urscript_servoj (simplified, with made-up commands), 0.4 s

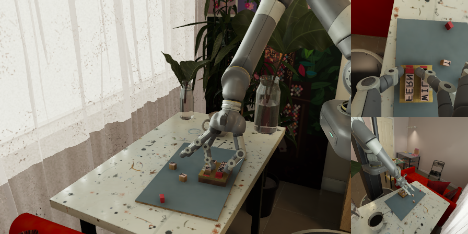R joints 56 41 49 134 -19 18 7, 466 42 76, 13 41 -90, 97 -23 4, 25, tips 0 -25 176, 30 121 160, 0 23 178, -30 123 159. Torso joints 638. Camera 426 984 615, 18 -91 -37, -98 -18 -2
servoj([0.9723, 0.7073, 0.8563, 2.3379, -0.3276, 0.3166, 0.1228])
rq_move(213)
set_thumb([0.000, -0.025, 0.176])
set_index([0.030, 0.121, 0.160])
set_middle([0.000, 0.023, 0.178])
set_ring([-0.030, 0.123, 0.159])
set_torso([0.638])

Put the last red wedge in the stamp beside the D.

servoj([0.8134, 0.6235, 0.8054, 2.3285, -0.1508, 0.1814, 0.3793])
rq_move(204)
set_thumb([0.000, -0.028, 0.176])
set_index([0.030, 0.126, 0.156])
set_middle([0.000, 0.026, 0.178])
set_ring([-0.030, 0.125, 0.158])
